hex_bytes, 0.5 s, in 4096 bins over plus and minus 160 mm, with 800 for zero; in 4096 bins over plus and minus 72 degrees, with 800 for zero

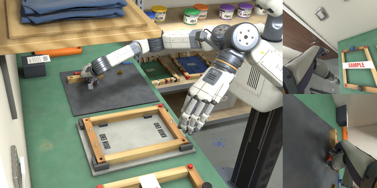R -205 901 1443, 23 82 52, -92 0 39, 5, tips 15 31 124, 16 58 125, 6 44 69, -10 40 60, -21 39 55. L 168 512 672, 0 100 0, 72 0 70, 96, tips 15 12 123, 21 -106 124, 4 -106 125, -13 -107 122, -28 -104 102. Base. Camera 924, 3 56 83, 100 -5 0

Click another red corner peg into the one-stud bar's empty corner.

6F776D6157E98307CAFFF8008008008008008008028037CA80280B7D37FC80F7E6800800800800800800000800800800800800800800800800800800800800800800800800800
